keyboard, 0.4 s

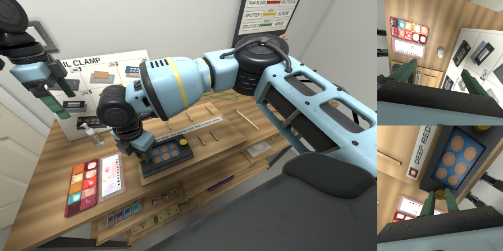R -152 375 219, 0 100 0, 91 0 -41, 25. L -367 226 312, 0 100 -1, -44 1 90, 110. Base. Head -24 46. Camera 435, 0 72 69, 100 0 0

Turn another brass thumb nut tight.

R> e28 z13
